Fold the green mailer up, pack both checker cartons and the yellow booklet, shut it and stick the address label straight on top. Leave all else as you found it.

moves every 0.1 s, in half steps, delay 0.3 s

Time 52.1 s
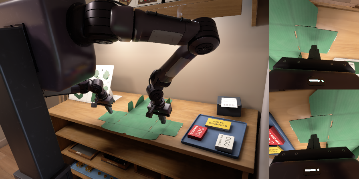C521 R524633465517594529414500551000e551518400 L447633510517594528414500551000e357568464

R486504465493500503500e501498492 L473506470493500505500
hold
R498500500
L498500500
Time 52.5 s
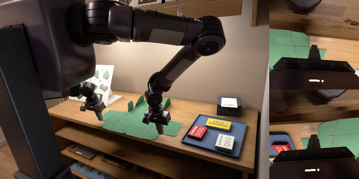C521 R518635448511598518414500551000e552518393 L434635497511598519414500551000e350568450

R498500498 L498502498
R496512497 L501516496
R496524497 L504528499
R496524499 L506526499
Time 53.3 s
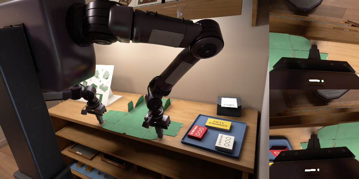C521 R518640447511598518414500551000e551520394 L436641496511598518414500551000e350568452

R491504504 L512482490
L511470494
L514464488
L521460484
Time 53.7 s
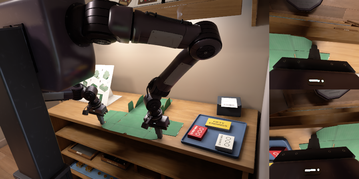C521 R517641447512598517414501552000e551521395 L437640495510598518414499552000e351568453

L528460479
L542466473
L551474467
L558490462
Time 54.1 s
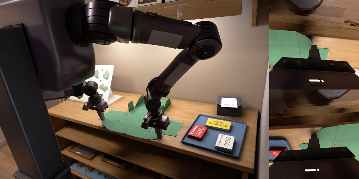C521 R517641447512598517414502552000e551521395 L439633494510598519414499552000e353570450

L557502466
L548514470
L537528474
L523538484
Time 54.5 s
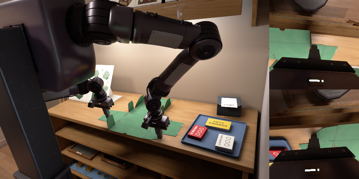C521 R517641447512598517414501552000e551521396 L451628487510598518415499552000e359572450

L512544492
L503544496
L496538499
R487504506 L496522501
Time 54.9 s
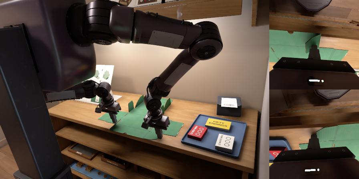C521 R517641447512598517414501552000e551521396 L459634483510598518415500552000e365572457

R484502507
R484492509
R484480509
R482468511
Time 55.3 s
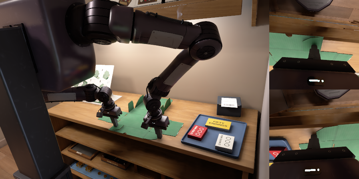C521 R517641447512598518414502552000e551521396 L459639482511598518414500552000e365572460

R477462512e504484501 L496514499
R472458517e503486507
R466458520e502490511
R454464528e497498526 Le504498513
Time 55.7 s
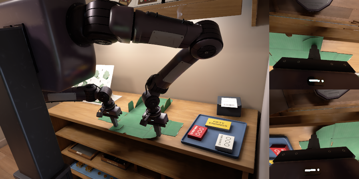C521 R516636448512598517414502552000e551521395 L459639482511598518415500552000e365572460

R445474532e490508543
R436488539e486518554
R440500536e479524559
R447512531e476528554
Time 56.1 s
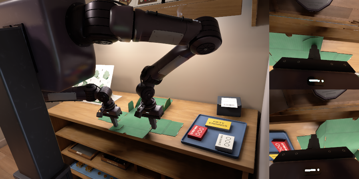C521 R509628452512598517414501552000e551518399 L459639482511598518414500552000e365572461

R457528524e473530548
R470540517
R484544509
R493544503
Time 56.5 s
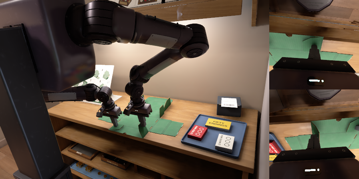C521 R497629459511598518414500551000e547523411 L459639482511598518415501552000e365572461

R498538500
R500522498
L496512499
R500500498 L496502499
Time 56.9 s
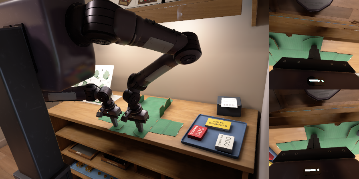C521 R494639461511598518414500552000e543529416 L459639482511598518415501552000e365572461

R503486496e506490499 L494486501
R512464492e514476490 L485464505
R519450483e523466476 L475450512
R531460473e525468462 L462460519
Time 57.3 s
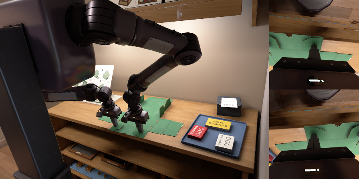C521 R494639461510598518414500552000e543530416 L459639483511598518415500552000e365572461

R538478462e523472451 L458472529
R518496446e517486450 L478466541
R491506437502500502500e511496453 L508456546504500499500
R469516447508498514500e510498447 L546468537516500493500
